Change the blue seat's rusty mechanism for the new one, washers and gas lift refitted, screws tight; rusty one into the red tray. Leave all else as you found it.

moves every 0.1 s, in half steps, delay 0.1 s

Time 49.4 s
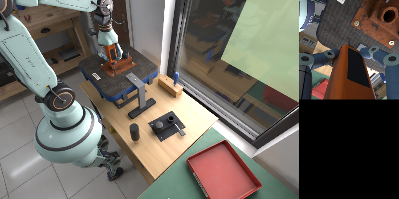C552 R450626415499600500576501565041t500473646i526515646m474514646e397534355

R564510418
R563516420
R556538432
R546564448498498499500
R530584473
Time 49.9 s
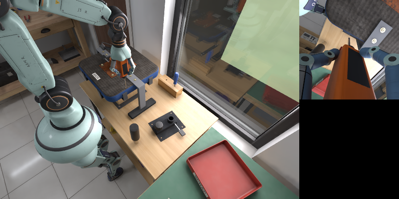C552 R466632395499600500576501565041t500473646i526515646m474514646e396533358

R515596494
R507598502
R505590505
R510566507
R516540512
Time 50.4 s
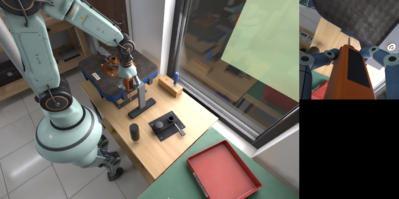C552 R470657394500600499576501565041t500473646i526515646m474514646e412535366

R519520517
R520506519
R520500519
R519498517
R514500513
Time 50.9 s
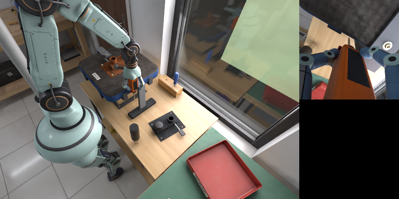C552 R476661398500600499576501565041t500473646i526515646m474513646e420538371

hold
hold
R489498489
R480496474
R511484472
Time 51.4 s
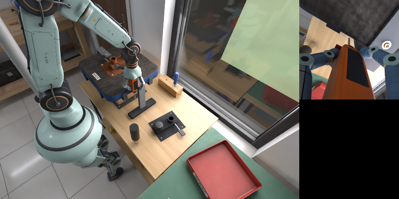C552 R475661397500600499576501566041t500473646i525514646m474513646e421538371

R557474482
R588470504
R592476526500498500500
R581484552
R570490570
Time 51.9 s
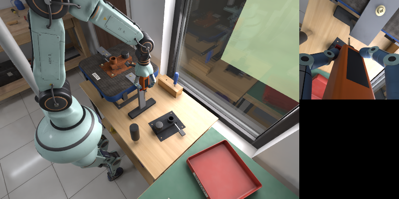C552 R493655398500600499575501566041t500473646i525514646m474513646e427540372

R564494580
R561496583
R559498583
R559496585
R559496583
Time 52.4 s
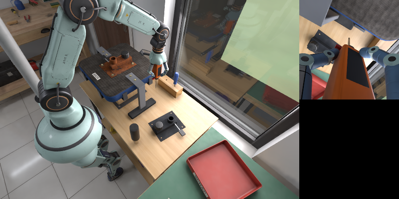C552 R510654420500600499575501566041t500473646i525514646m474513646e442549383

R559498585
R557502586
R553506585
R547520585
R536536585
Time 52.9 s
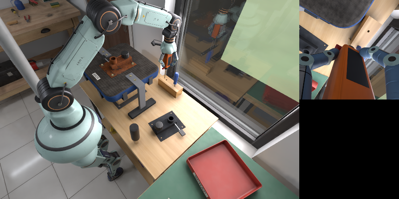C552 R525654443500600499575501566041t500473646i525514646m474513646e455566396

R525550580
R516556572
R509552545
R503544520
R502524506
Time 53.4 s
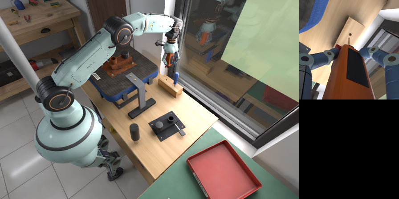C552 R531668460500600499575501566041t500473646i525515646m474513646e463587409

R500506500
hold
hold
R500510500
R500524500498498501500
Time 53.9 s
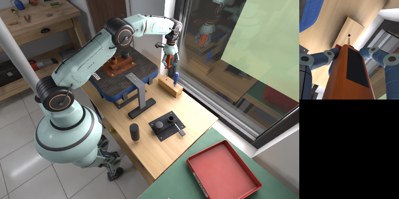C552 R531670461500600499575500566041t500473646i525514646m474513646e464589409

R500532500
R500534500
R500542500
R500546500
R500548500
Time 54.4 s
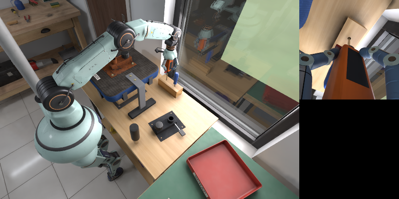C552 R531681461500600498574501567041t500473646i525514646m474513646e465593411

R499546498
R499542498
R500534500
R500520500
hold
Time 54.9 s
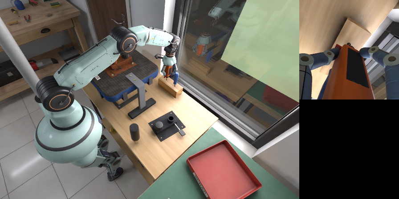C552 R531692461500600498574501567041t500473646i525514646m474513646e467599412

hold
hold
R500498500t500513495i483490493m517491493
Rt500501500i499500500m501500500
Rt500498500i502501500m498501500
Rt500496500i503502500m497502500
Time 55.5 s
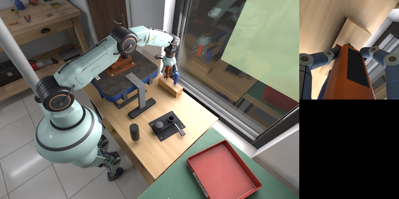C552 R531693461500600498574501567044t500471646i527516647m473514647e467600412

Rt500490500i507504500m493505500
Rt500490500i508505500m493506500
Ri505503500m495504500
Rm498502500
R499500498
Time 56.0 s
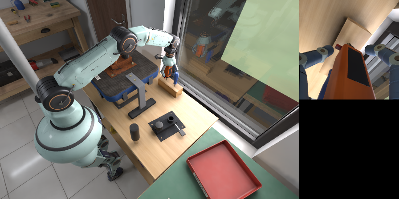C552 R531692461500600498574501567064t500460646i535520647m465519647e467599412

R499496498
R499482498
R499460498
R500438500
R500420500
